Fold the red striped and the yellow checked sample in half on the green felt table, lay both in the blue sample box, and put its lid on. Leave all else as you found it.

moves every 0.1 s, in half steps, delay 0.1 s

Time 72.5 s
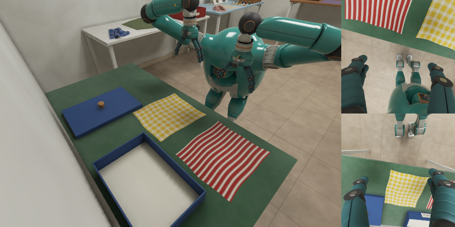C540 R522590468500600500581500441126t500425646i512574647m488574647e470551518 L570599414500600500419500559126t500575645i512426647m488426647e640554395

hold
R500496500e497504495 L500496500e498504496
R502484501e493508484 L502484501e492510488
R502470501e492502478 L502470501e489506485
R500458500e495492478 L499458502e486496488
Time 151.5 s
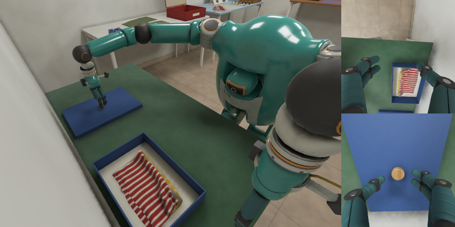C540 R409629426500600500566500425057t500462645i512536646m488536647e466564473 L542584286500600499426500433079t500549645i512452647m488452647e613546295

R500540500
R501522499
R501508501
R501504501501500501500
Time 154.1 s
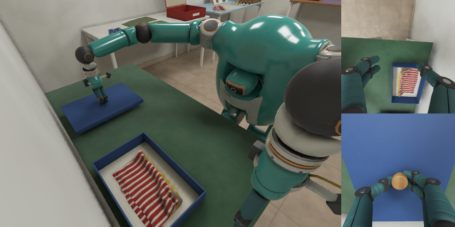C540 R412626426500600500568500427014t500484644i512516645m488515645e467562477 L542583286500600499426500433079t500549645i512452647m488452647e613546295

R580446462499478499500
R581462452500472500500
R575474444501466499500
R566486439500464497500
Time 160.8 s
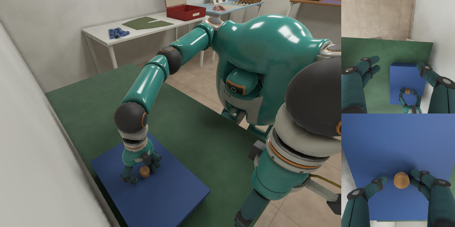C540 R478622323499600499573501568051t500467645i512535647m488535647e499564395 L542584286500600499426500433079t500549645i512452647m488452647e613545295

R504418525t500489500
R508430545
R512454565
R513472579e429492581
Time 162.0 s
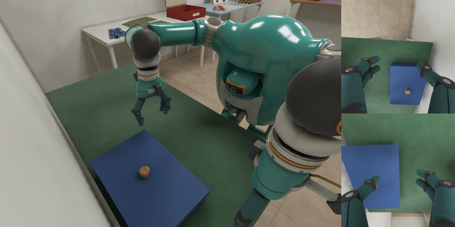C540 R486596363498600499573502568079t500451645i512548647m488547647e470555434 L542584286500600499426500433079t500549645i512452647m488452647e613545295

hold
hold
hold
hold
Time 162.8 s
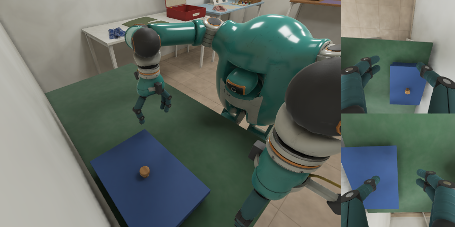C540 R486596364499600499573501568079t500451645i512548647m488547647e470555435 L542584286500600499426500433079t500549645i512452647m488452647e613545295

hold
hold
hold
hold
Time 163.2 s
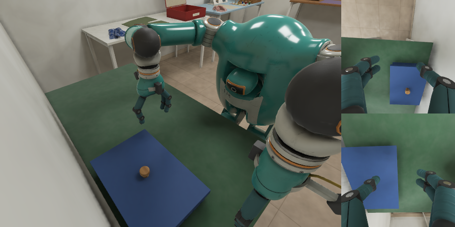C540 R486596364499600499573501568079t500451645i512548647m488547647e470555435 L542584286500600499426500433079t500549645i512452647m488452647e613545295

done
